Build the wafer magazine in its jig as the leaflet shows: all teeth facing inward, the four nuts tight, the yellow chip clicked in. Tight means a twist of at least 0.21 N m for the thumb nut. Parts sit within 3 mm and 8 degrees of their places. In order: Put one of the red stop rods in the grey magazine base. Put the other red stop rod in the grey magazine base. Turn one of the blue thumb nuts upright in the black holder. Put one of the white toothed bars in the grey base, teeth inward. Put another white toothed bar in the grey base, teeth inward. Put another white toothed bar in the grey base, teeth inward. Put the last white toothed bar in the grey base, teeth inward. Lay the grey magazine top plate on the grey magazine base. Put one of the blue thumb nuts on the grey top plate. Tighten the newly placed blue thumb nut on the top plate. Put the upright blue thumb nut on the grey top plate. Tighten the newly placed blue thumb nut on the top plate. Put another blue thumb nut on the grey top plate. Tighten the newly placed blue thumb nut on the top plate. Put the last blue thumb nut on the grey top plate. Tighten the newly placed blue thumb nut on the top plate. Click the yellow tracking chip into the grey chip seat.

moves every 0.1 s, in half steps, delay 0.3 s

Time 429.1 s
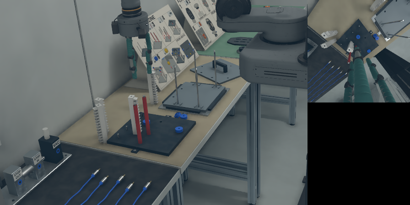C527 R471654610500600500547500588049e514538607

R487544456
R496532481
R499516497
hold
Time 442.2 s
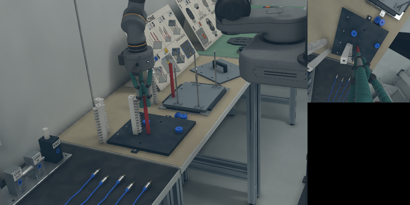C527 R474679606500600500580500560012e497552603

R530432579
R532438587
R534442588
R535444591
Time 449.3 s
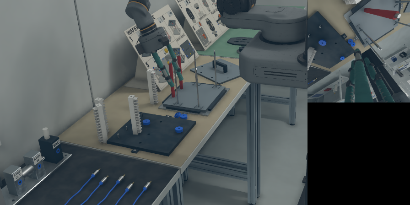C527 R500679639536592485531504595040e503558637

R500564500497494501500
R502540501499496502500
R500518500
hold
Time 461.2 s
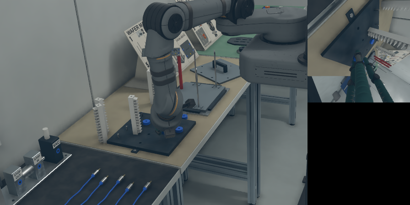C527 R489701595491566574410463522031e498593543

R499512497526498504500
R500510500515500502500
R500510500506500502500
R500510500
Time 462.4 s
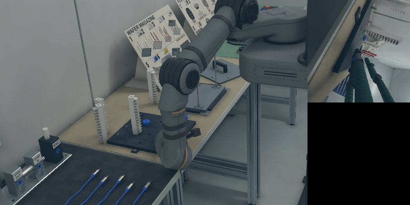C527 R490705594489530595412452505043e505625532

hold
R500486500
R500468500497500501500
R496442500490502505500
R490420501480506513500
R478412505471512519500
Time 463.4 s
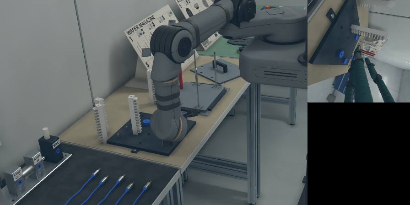C527 R487688594488543589418446516043e501598534

R435462513461524520500
R431468515462526519500
R427474515460528517504
R424478515460530515500
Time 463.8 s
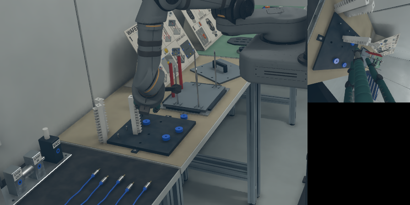C527 R476675596491567573433442545048e498570555

R424482515461530513503
R427486515462530511500
R425488514460532510500
R428492513461534509500
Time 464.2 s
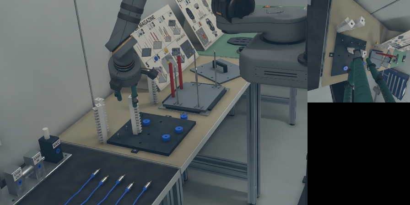C527 R460669599495585552453452574052e496559575

R430498513461534506503
R439510511463532502500
R450520508466528502500
R467528503476520501500
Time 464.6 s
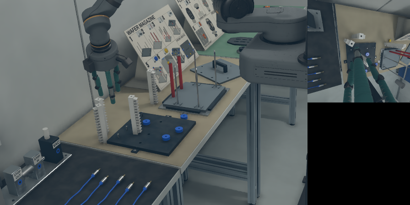C527 R444666602498597526477474594054e492559591

R486528500486512500500
R498520496
hold
hold
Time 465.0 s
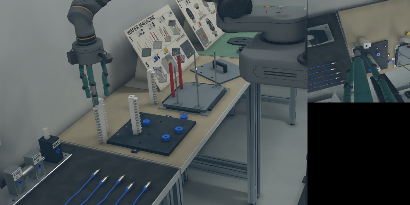C527 R433669604500600503497497600057e486569602

hold
R501514498
R499530497498498499491
R499548497
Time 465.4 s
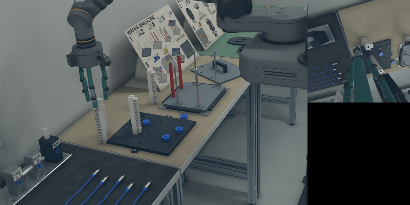C527 R433672604500600500499500600057e485571603

R498558499500500500487
R500550500
R500534500
R500518500
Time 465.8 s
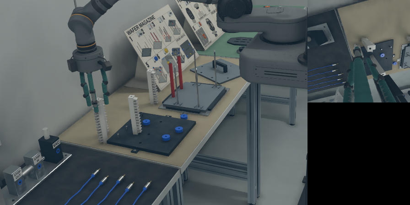C527 R433678604501600499499501600052e484575603

hold
hold
R500498500500500500460
R500500500500500500460
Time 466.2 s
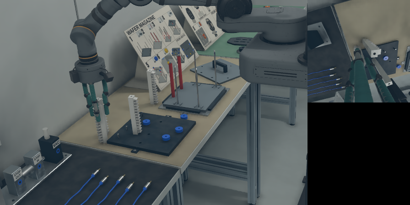C527 R433686604501600500499500600044e482581603

R500500500500500500460
R500500500500500500461
hold
hold
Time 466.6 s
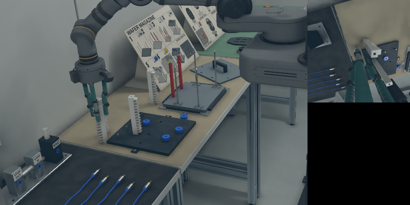C527 R433686604501600500499500600035e482580603

hold
hold
hold
hold
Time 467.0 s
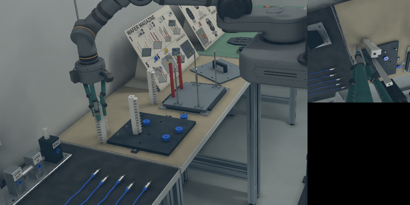C527 R433686604501600500499500600023e482580603

R500486500
R500466500
R500438500500496500500
R503414499500492500500
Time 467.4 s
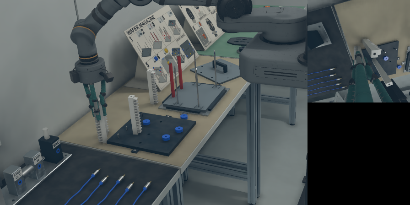C527 R433686604501600500499500600023e482580603

R500396500500490500500
R502390501501490498500
R505390503501490498500
R512394508501488498500
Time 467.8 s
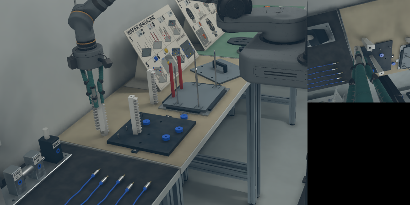C527 R433671604500600500495500600023e485572603

R529402521499486497500
R552418538499488497500
R570444554499488497500
R584468565501488498500
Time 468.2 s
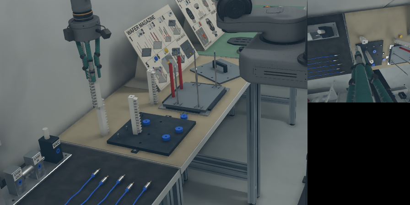C527 R434647605500600500486500599023e491560603

R589484569499488497500
R590490567499490497500
R588494566499490497500
R590494567499490497500
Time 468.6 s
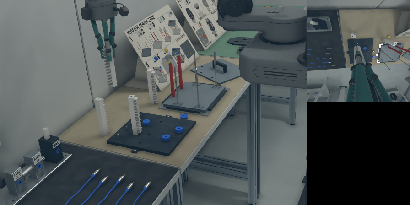C527 R450636617499600500477499597023e504546610

R591492570499490497500
R591490570499490497500
R590492567501490498500
R588492566501490498500
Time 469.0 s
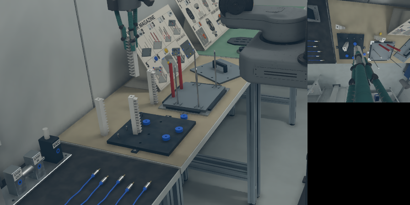C527 R469635631500600500469500595023e520537619

R588492566500490496500
R587492568500490496500
R587492568501490498500
R587492568501490498500
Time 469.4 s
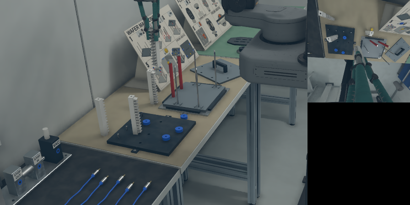C527 R489633646499600500462500593023e536532626

R587492568501490498500
R587492568499488497500
R587492568499490497500
R589492569501490498500
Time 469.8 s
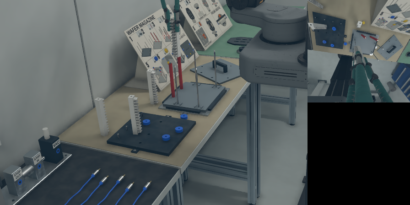C527 R508631661500600500455500589023e549529631

R590494567501490498500
R588500566501490498500
R577518558500488500500
R561536549500488500500
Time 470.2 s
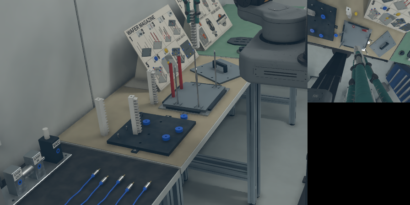C527 R527630675500600500447500585023e561528636

R537540528501492498500
R512532510
R502516501
R499504497
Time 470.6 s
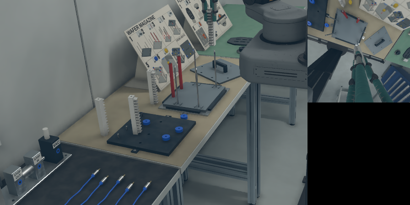C527 R543635687500600499440501580023e569529644

hold
R500500500
hold
R500502500500498500500
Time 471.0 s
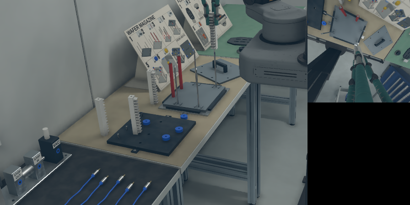C527 R543638687501600500440500580023e568530646

R500506500
R500508500
R500508500
R500508500
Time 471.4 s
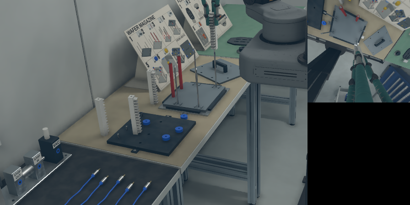C527 R543638688501600500439500579023e568530647

R500508500
R500508500
R500508500
R500508500
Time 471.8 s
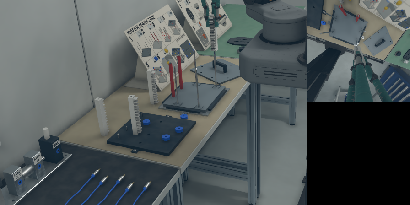C527 R543640688501600500439500579023e568530648

R500508500
R500500500
hold
hold
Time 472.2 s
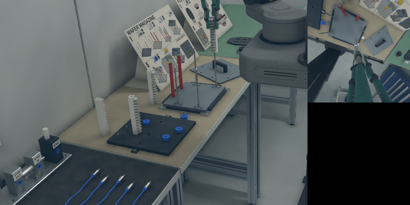C527 R543642688501600500439500579023e567531649

hold
hold
hold
R498500499
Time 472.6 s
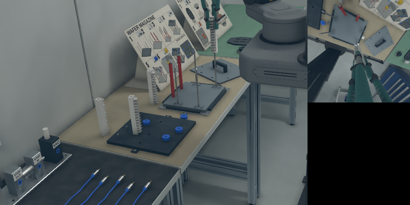C527 R543642688501600500439501579023e567531649

R497500498
R496500500
R496500500
R498502499
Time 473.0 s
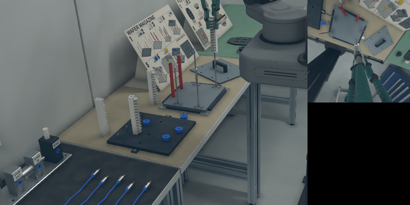C527 R543642688501600500439500580023e567531649

R502504501
R502502501
R502500501499500502500
hold
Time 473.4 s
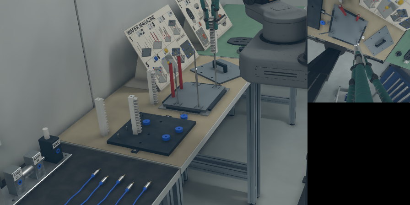C527 R543642687501600500439501579023e566531649

hold
R498510499
R498524499
R500546500
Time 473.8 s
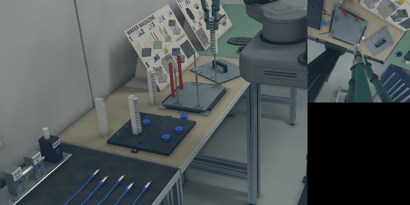C527 R543643688500600500439500579023e567531649

R500564500
R500574500
R500574500
R500574500
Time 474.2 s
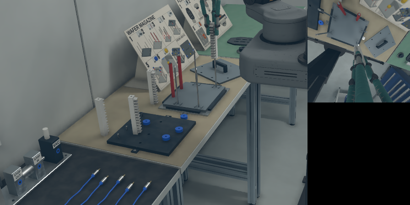C527 R543650688501600500439500580023e565532652

R498572499
R500570500500498500500
R500562500
R500546500
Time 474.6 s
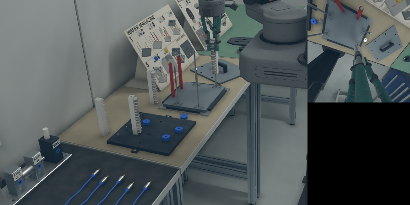C527 R543667688501600500439501580023e558540663

R498528499
R498516499
R500512500
hold
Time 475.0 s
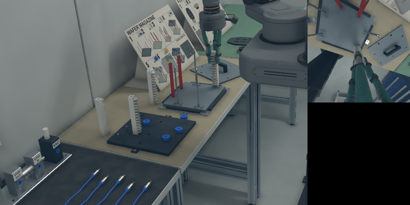C527 R543679688501600500439501579023e552549672

hold
R500502500500500500523
hold
hold
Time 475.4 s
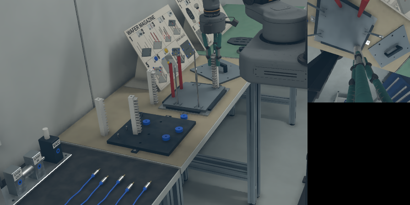C527 R543681688501600500439501579023e551551674

hold
hold
hold
hold
hold
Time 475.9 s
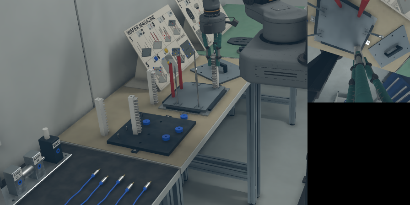C527 R543681688501600500439501579025e551551674

hold
hold
R500486500
R500466500
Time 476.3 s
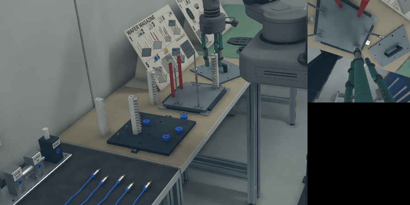C527 R543682688501600500439501579046e551551674

R501440498
R498418496500504500500
R483412482500518500500
R464422463500532500503
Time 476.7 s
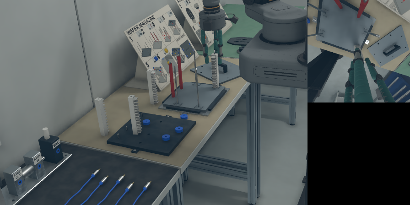C527 R543677688501600500439501579046e553548672

R441452444498540499503
R426480429498540499500
R419496422498540499500
R420500421500538500500
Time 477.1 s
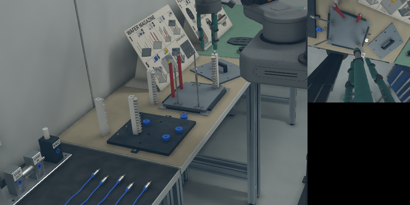C527 R538659682500600501453499588049e557536657

R423502420499536502500
R422502422499536502503
R422502422499536502500
R422502422499536502500
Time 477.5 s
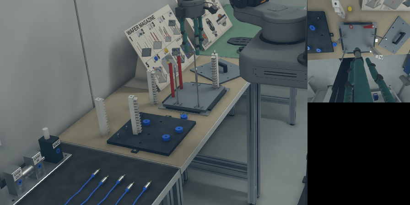C527 R521658666501600501480500598049e546534645

R422502422499536502500
R422502422499536502500
R422502422499536502500
R423502423499536502504
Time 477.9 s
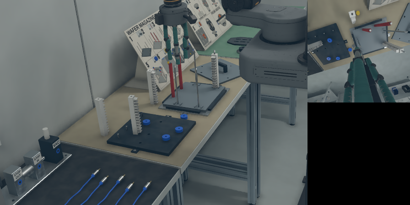C527 R504658649501600500508499600052e533535634

R423502423499536502500
R422502422499536502504
R421504423499536502500
R424510426499538502500
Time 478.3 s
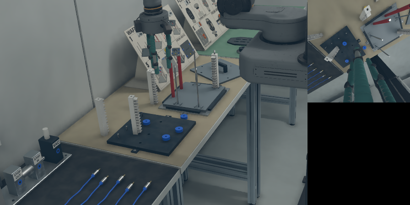C527 R487659632501600500535499594055e521537622

R431524433501540503500
R443540445501538503500
R467542467499528502500
R488534490499514502500
